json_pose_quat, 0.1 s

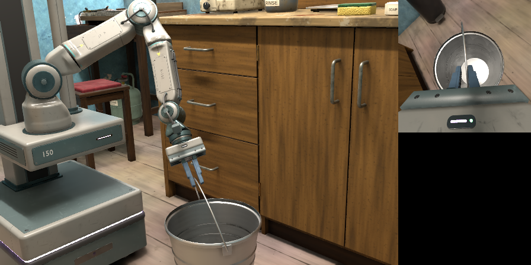R 532 204 361, 62 -18 -76, -51 -83 -23, 14. Camera 1430 -617 879, -70 65 -29, 69 72 -5
{"arm": {"position": [0.532, 0.204, 0.361], "rotation": [0.014, -0.891, 0.294, -0.344], "gripper": 0.014}}

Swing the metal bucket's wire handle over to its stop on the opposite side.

{"arm": {"position": [0.534, 0.241, 0.358], "rotation": [-0.069, -0.883, 0.218, -0.410]}}
